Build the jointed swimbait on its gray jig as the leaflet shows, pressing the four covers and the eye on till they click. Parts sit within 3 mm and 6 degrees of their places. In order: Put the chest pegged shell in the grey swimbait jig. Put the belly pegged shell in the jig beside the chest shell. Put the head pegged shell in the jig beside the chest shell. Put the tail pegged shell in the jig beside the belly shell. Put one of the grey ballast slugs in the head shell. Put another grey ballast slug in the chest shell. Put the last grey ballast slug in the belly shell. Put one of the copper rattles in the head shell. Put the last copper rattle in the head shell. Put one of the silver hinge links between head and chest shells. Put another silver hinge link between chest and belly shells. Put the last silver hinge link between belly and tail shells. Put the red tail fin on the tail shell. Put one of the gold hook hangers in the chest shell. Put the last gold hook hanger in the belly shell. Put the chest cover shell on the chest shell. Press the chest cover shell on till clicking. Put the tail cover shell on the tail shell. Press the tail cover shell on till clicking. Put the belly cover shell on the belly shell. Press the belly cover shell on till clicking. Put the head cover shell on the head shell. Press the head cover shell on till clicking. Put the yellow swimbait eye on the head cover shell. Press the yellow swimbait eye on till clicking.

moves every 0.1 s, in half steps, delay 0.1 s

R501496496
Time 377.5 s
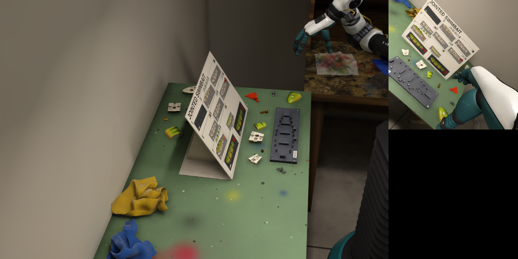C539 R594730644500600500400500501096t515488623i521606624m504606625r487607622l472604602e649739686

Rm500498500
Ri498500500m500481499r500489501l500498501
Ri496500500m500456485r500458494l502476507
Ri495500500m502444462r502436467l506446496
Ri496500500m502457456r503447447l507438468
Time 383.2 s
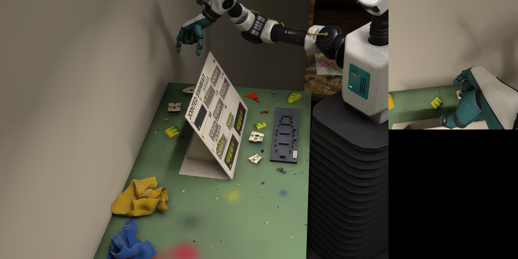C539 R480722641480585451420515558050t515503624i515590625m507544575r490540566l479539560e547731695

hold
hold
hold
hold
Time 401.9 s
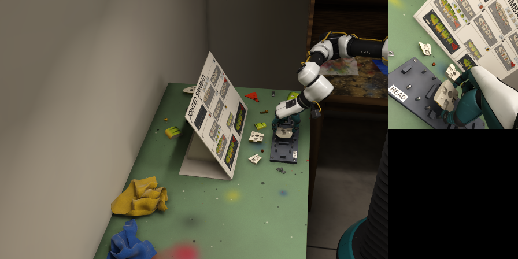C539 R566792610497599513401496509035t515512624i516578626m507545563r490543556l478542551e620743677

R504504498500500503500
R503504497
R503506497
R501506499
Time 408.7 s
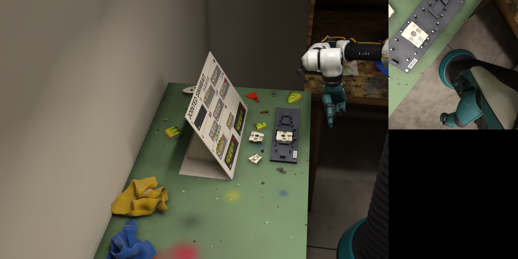C539 R601767586498568427523572566045t515506624i515588626m507544574r490540566l478539559e615747671

hold
R503498497501502499500
R501500499501506496500
R500502503500514489500
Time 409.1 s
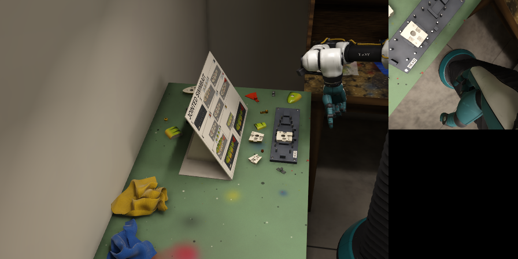C539 R601768586498568427526571566045t515506624i515588626m507544574r490540566l478539559e615748670

R497504509501524479500
R495506511502536469500
R490508513503548462500
R485508516506560456500
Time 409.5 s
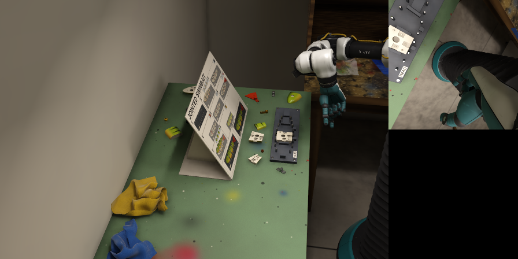C539 R600770589494570429555562556045t515506624i515588626m507544574r490540566l478539559e617742675

R476506519509570453500e511434527
R465504519512580450500e508424524
R452504521514590447500e500422514
R438504521517596447500e497428506
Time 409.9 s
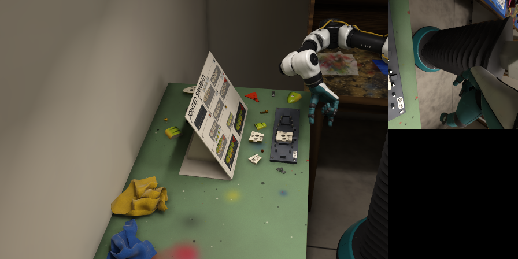C539 R592772595484580442594530516045t515506624i515588626m507544574r490540566l478539559e619727679

R426504523520600450500e490430493
R417504520522600454500
R407504519523602458500
R404502519522598466500
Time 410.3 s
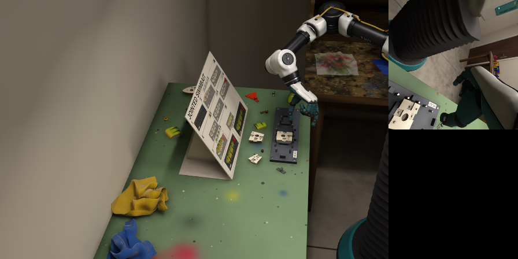C539 R574774601481593470586500448045t515506624i515588626m507544574r490540566l478539559e616711676

R401502519519594471500
R404500516515584476500
R410498513512576481500
R420498509510566487500
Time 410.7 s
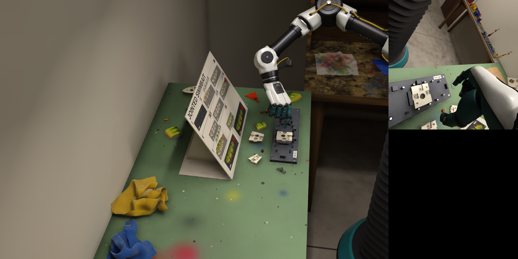C539 R554775605489599492538497408045t515506624i515588626m507544574r490540566l478539559e610701668

R435496507508552491500
R452496504506540494500
R470494502503526497500
R487494502500514500500
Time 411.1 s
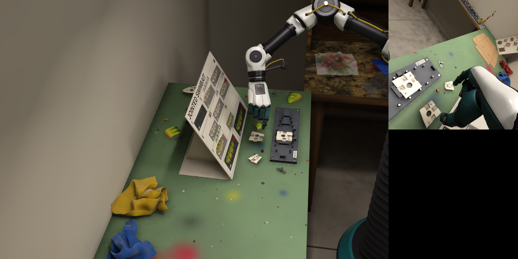C539 R542776607493600499508500400045t515506624i515588626m507544574r490540566l478539559e606698662

hold
hold
hold
hold
hold
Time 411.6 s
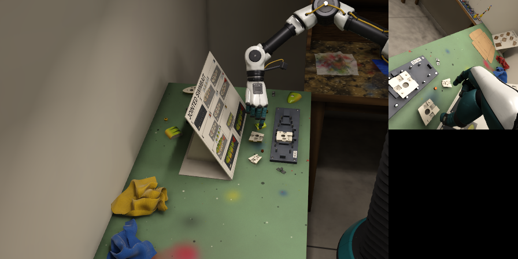C539 R542775607493600499506500400045t515506624i515588626m507544574r490540566l478539559e607698663

hold
R504496501
R506496503
hold
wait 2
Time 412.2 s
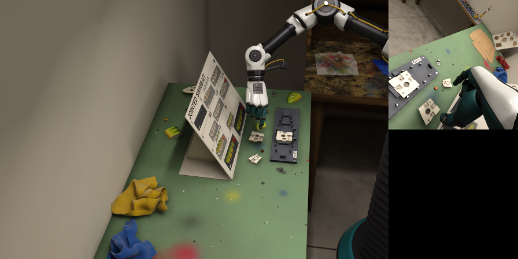C539 R542775607493600499506500400045t515506624i515588626m507544574r490540566l478539559e607699663

R499506504500508497500
R495516511501520496500
R492526520501534496500
R492530523500544494500
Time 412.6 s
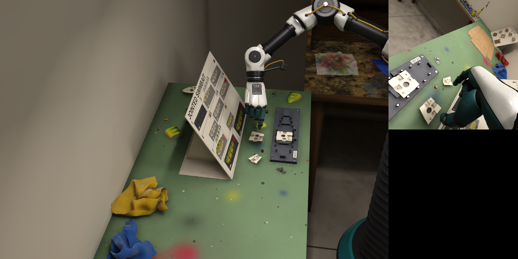C539 R541778609495600500496500400045t515506624i515588626m507544574r490540566l478539559e607701665

R491534521500548494500
R490534516500546494500
R495534511498536496500
R499532507499522499500
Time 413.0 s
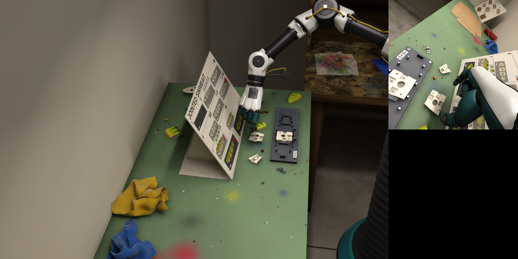C539 R538786613500600501464501407045t515506624i515588626m507544574r490540566l478539559e609706668

R502520504500510500500
hold
R503496500500500500500
hold
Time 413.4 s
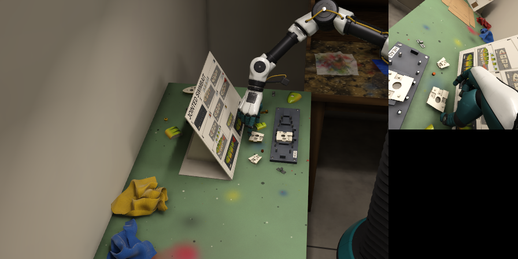C539 R538790614500600500457500410045t515506624i515588626m507544574r490540566l478539559e609707668

hold
R506504497
R510516496
R511524494
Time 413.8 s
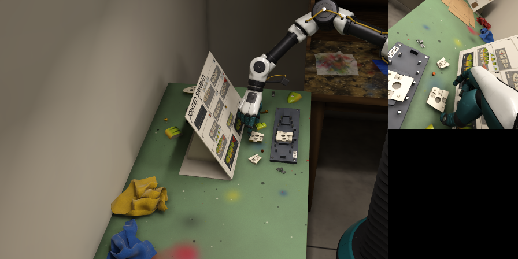C539 R538791614501600500457500409045t515506624i515588626m507544574r490540566l478539559e608707668

R510528496500500503500
R507526496
R504522498
R504516498
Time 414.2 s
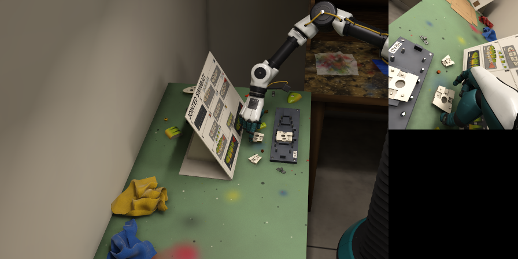C539 R539798613500600500457500410045t515506624i515588626m507544574r490540566l478539559e607708666

R504510501
hold
hold
hold
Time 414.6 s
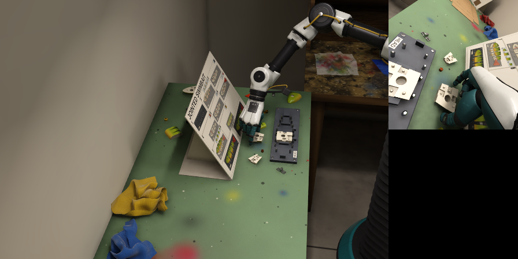C539 R539800613499600500457500409045t515506624i515588626m507544574r490540566l478539559e606708666

R504496498t500505500i500496500
hold
Ri500496500
Rt500504500i500496500
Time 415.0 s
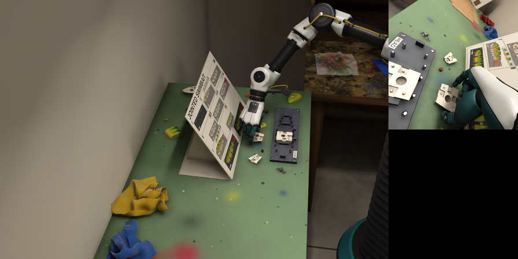C539 R539800613499600500457500410039t515511624i515584626m507544574r490540566l478539559e606708665

Rt500504500i500496500
Ri500495500
Rt500503500i500495500
Rt500503500i500495500
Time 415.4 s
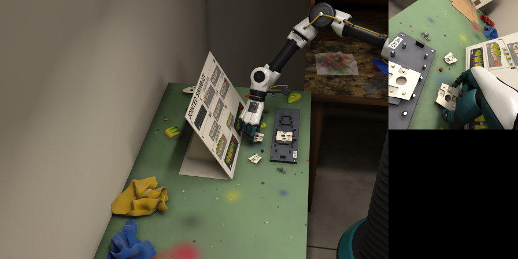C539 R539800613499600500457500409033t515514624i515579626m507544574r490540566l478539559e606708665

Rt500499500i500499500
Rt501504500i501495500
Rt501510499i501491499m500500497r500500497l501501498
Rt501514498i502487498
Rm500500497r500500497l501501497
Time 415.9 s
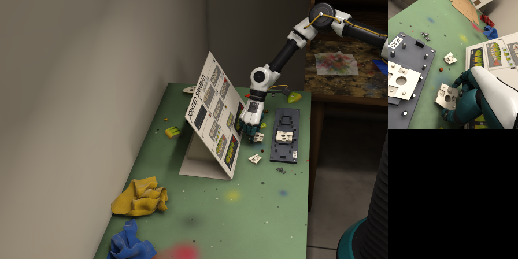C539 R539800613499600500457500410030t515515624i515577626m507544572r490540564l479540558e606708665

Rt500515498i501486498m500500497r500500497
R503492500t500514498m500500497r500500497l500500498
R503486500m500500497l500500498
R504474498t501514498m500500497r500500497l500500498
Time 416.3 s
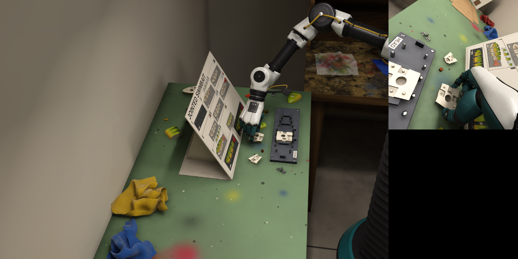C539 R539800613500600500457500410030t515516624i515577626m507544568r490540561l479540555e606708666

R504464498
R504456501m500500497r500501497l500501498
R504452501
R504460501m500500497l500501498
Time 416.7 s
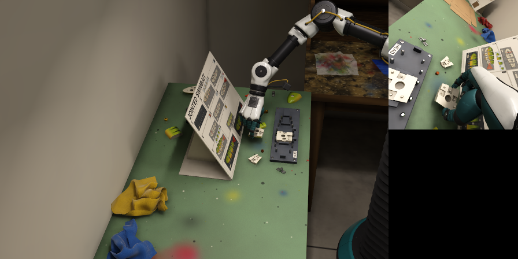C539 R539792613499600500457500409030t515516624i515577626m507544565r490541558l478541553e609708669

hold
Rm500501498r499501499
R503496500
hold
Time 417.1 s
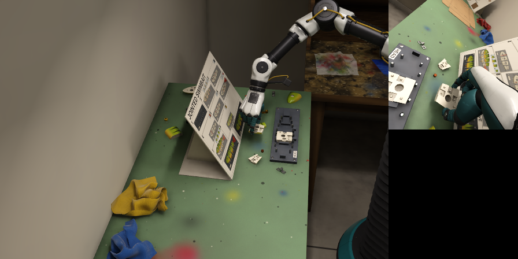C539 R539790613500600500457500410030t515516624i515577626m507545563r490542557l478541552e610708669

Rr500502499l500501499
R506492497500498500500
R511482491501486499500
R518472487501472499500
R531470485504456498500
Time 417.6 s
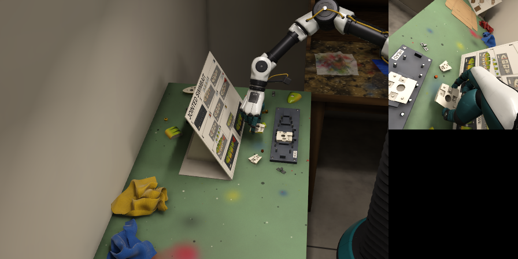C539 R540787612500600501467501406030t515516624i515577626m507545563r490543556l478542551e609706668

R541474486506446497500
R548482490507442496500
R551492496507442493500
R552500500505440491500
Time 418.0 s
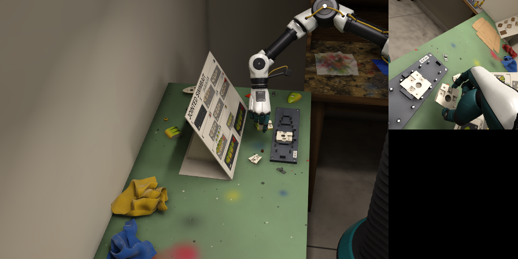C539 R549784610502600506507506400030t515516624i515577626m507545563r490543556l478542551e606701663

R551504504505442491500
R548506510505442491500
R546506513504440490500
R540504516505440489500
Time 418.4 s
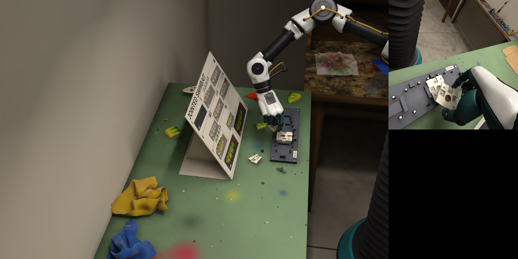C539 R559786612504599511549507413030t515516624i515577626m507545563r490543556l478542551e603698657

R534500519507440490500
R533498520508438491500
R530496521505440491500
R526498519505442491500
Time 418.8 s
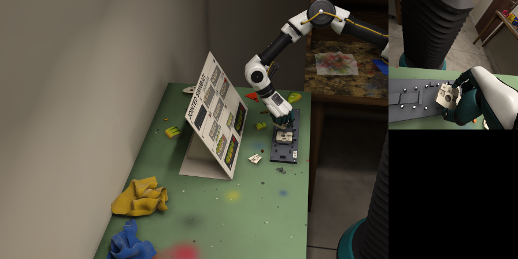C539 R566787616505598517582506443030t515516624i515577626m507545563r490543556l478542551e599696649

R522502518504448490500
R517514514504458490500
R512524511504474493500
R509518505503486497500
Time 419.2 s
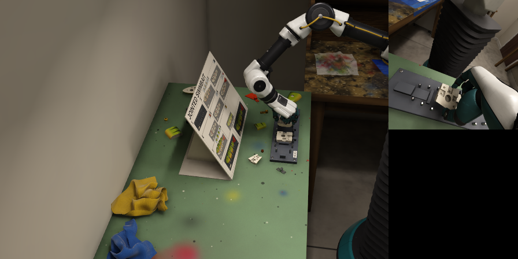C539 R569790620505598522596502470030t515516624i515577626m507545563r490543556l478542551e596696641

hold
R503496500500500500500
hold
hold
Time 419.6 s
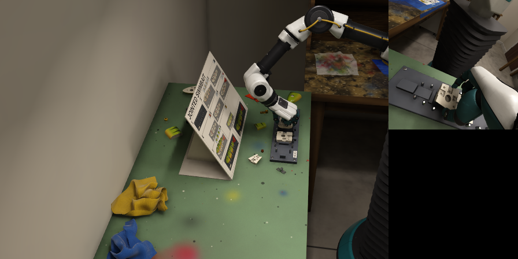C539 R569791620505597522596501473030t515516624i515577626m507545563r490543556l478542551e595697641

hold
hold
hold
R501496499
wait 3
R503498500
R504502501
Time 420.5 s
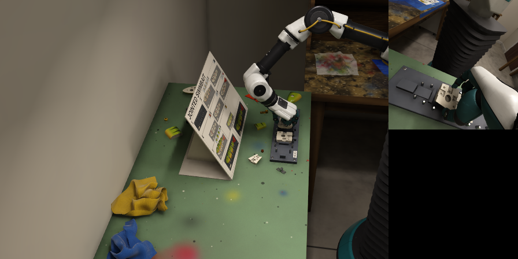C539 R569791620505597522596501472030t515516624i515577626m507545563r490543556l478542551e595697640

R506506503
R507508501
R506506500501500501500
R503506500
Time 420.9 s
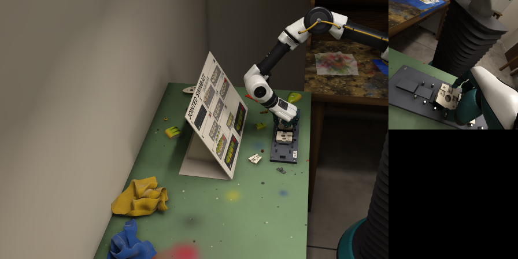C539 R569793620505597522596501472030t515516624i515577626m507545563r490543556l478542551e595698640

R501506499
R501506499
hold
R503500497497498500500
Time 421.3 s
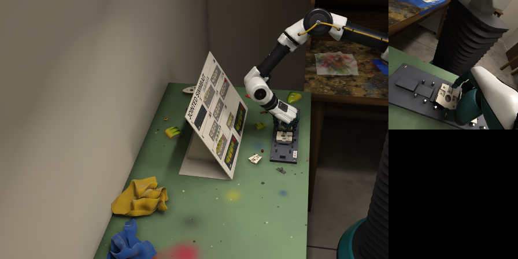C539 R569795620505597523596502472030t515516624i515577626m507545563r490543556l478542551e595698639

R503500497
R503496500500500500500
R501496499
hold
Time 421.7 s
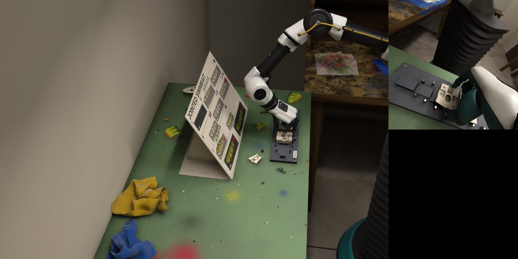C539 R569795620505597522596501473030t515516624i515577626m507545563r490543556l478542551e594699639

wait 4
R503496497
R503496494
hold
hold
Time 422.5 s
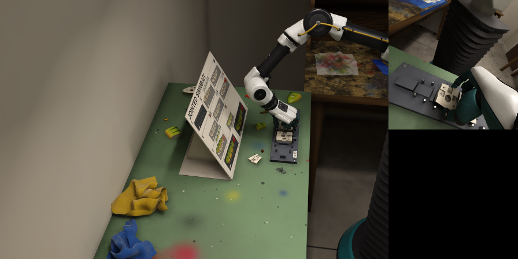C539 R569795620505597522596501473030t515516624i516576626m507545562r490543556l478542551e594698639

hold
R503496500500500500500
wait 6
Rt502514498
Rt501510499i500490499
Rt500503500i500497500
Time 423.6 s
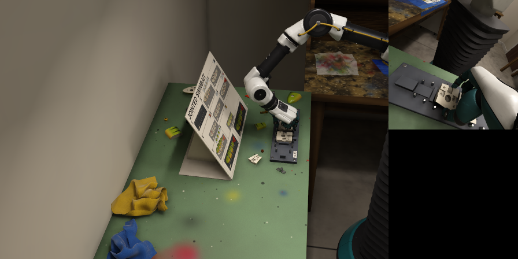C539 R569795620505597522596501474030t516516624i515577626m507545563r490543556l478542551e594698639

Rt499499500i500501500
Rt499497500i500503500
Rt500495500i501506500m500500501
Rt500494500i500507500m500499505r500500503l500499501
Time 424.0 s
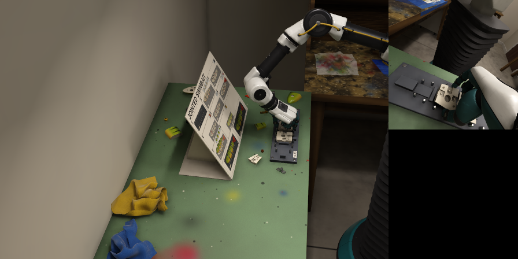C539 R569795620505597522596501473034t515513624i515579626m507545563r490543556l478542551e594698639

Rt500497500i500504500m500498507r500499504l500498503
Rm500498508r500497507l500498505
R503494500m500500506r500498504
R503490500m500501505l501499505
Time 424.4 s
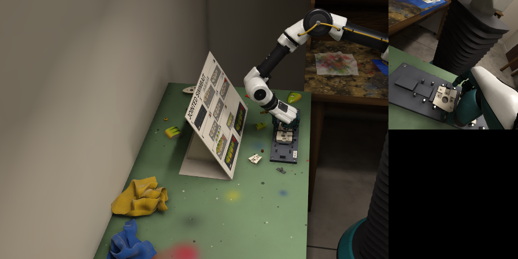C539 R569795620505597522596501473039t515509624i515584626m507543570r490541561l478540554e594698639

R503484497499502501500r500500502l501499504
R503472494l501499503
R501460490r500500502
R498454484r500500502
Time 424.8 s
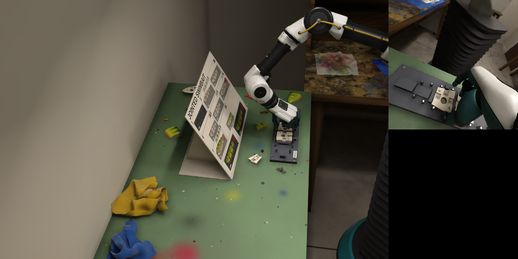C539 R569791619505598521596502472040t515509624i515584626m507544574r490541564l479539559e596696640

R497456480l500500501
R498472484
Rr500499501
hold
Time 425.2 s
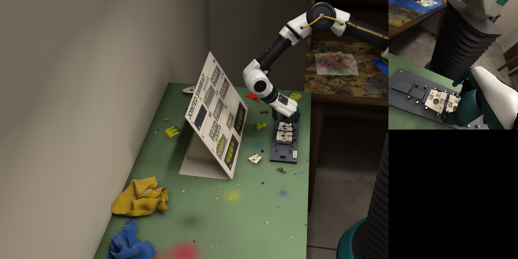C539 R568784616505598521596501473040t515509624i515584626m507544574r490541565l478539560e596693639

hold
hold
R503492503t500498500i500502499
R496474513494508500500t500497500i500503499
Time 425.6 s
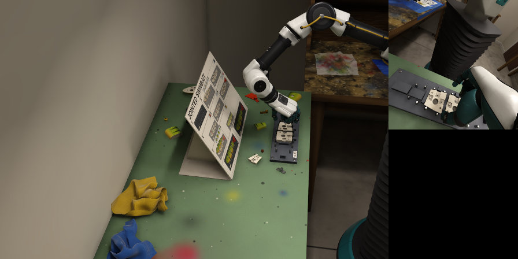C539 R568785616505598521596501472040t515509624i515584626m507544574r490540566l478539560e596693639

R491452527487516502500
R485428541480524503500
R483416550476530505500
R481412551475532503500
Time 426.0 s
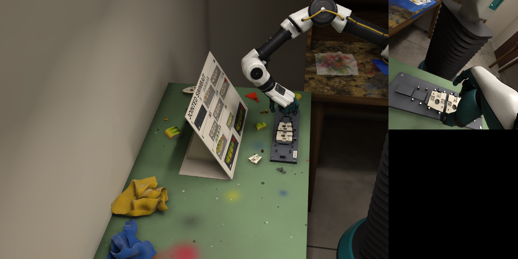C539 R565774622505599510592499460044t515507624i515587625m507544574r490540566l478539560e603694655

R484418548476530502500
R488434538482524502500
R492452528486516500500
R496472513493508502500
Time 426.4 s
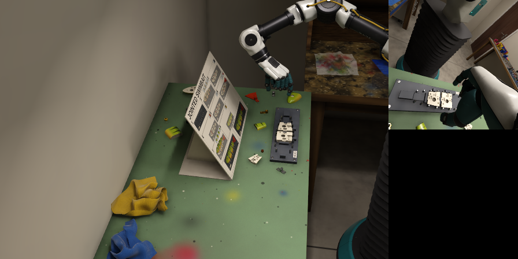C539 R561759631504600493582493443044t515507624i515587625m507544574r490540566l478539560e610698667

R500488503
hold
hold
B502498498
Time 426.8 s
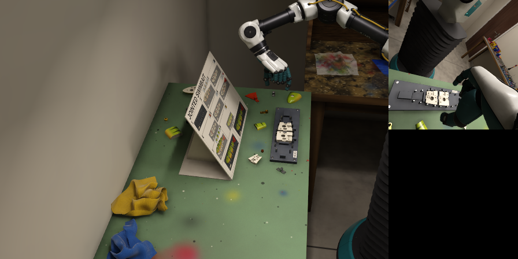C539 R561757632503600491581492442044t515507624i515587625m507544574r490540566l478539560e611698667

B507491494
B513480487
B520469481
B527460475
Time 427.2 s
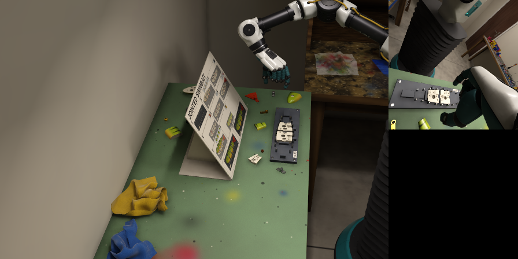C539 R557756638502600491579493440044t515507624i515587625m507544574r490540566l478539560e605698674

B532453470
B534448467
B536446465
R506492497500500500500 B536446465
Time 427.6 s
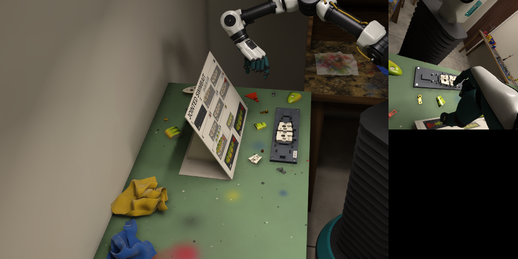C539 R539757661502600490574492433044t515507624i515587625m507544574r490540566l478539560e591698693

B535447466
B532451468
R507496498 B528458472
B523466478
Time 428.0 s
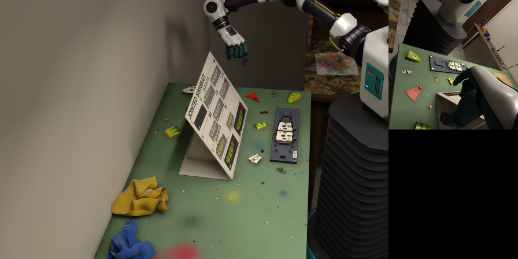C539 R523757688501599490567492426044t515507624i515587625m507544574r490540566l478539560e579698713

B517475484
B510485490
hold
hold
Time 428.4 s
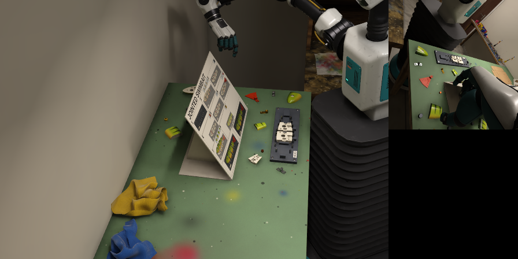C539 R518757699501599490564492423044t515507624i515587625m507544574r490540566l478539560e576698721

hold
hold
hold
hold
